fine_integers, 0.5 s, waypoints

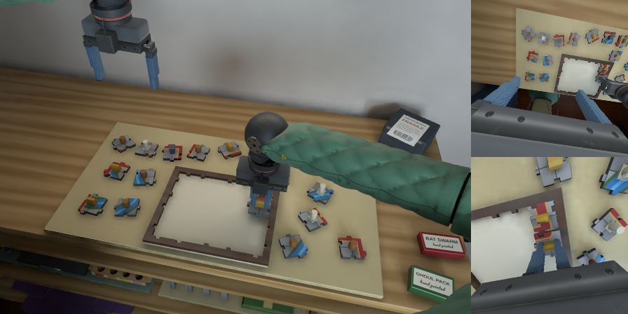R 616 -237 54, 0 0 -100, 7 -100 0, 19. L 639 63 321, 0 0 -100, 0 -100 0, 110. Camera 77 -316 733, 69 18 -70, 27 -96 2
61560,-23741,5443,31375,1128,10,1903,63854,6262,32071,-31384,-8,29,11000

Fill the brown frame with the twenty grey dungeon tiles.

61645,-23695,5113,31458,1110,-58,4,63847,6319,32074,-31402,-10,15,11000
